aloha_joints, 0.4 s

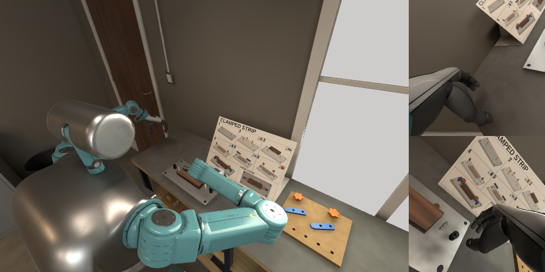R joints 75 41 -78 131 35 -101 90, 453 -142 77, 0 0 -100, 99 -17 0, 25, tips 15 27 125, 24 66 125, 6 67 126. L joints 82 67 -66 94 84 -62 -1, 567 356 150, -1 0 -100, -90 44 1, 69, tips 15 -5 125, 24 -88 126, 7 -88 126. Torso joints 257. Base. Camera -19 -474 760, 64 52 -56, 58 -81 -7
[1.436, 1.168, -1.152, 1.644, 1.475, -1.075, -0.018, 0.71, 0.015, -0.005, 0.125, 0.024, -0.088, 0.126, 0.007, -0.088, 0.126, 1.302, 0.707, -1.369, 2.287, 0.607, -1.759, 1.579, 0.26, 0.015, 0.027, 0.125, 0.024, 0.066, 0.125, 0.006, 0.067, 0.126, 0.257, 0.000, 0.000, 0.000]

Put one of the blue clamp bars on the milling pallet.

[1.435, 1.168, -1.153, 1.644, 1.474, -1.074, -0.018, 0.71, 0.015, -0.005, 0.125, 0.024, -0.089, 0.126, 0.007, -0.088, 0.126, 1.288, 0.969, -1.289, 2.278, 0.667, -1.666, 1.556, 0.65, 0.015, 0.005, 0.125, 0.024, 0.088, 0.125, 0.006, 0.088, 0.126, 0.257, 0.000, 0.000, 0.000]
